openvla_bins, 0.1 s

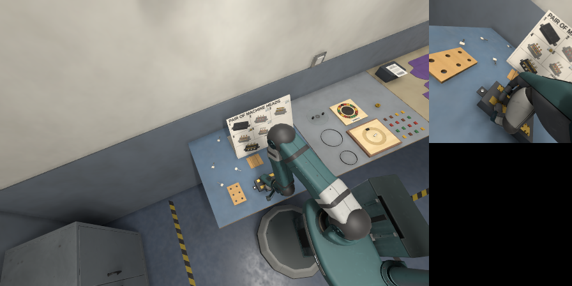R 294 257 1160, 5 57 82, -41 -74 53, 2, tips 18 34 107, 19 57 109, 6 45 63. Base. Camera 1205, -13 -48 -87

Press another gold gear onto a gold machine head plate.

128 128 129 128 128 128 0 128 128 128 128 128 128 128 128 128 128 128 128
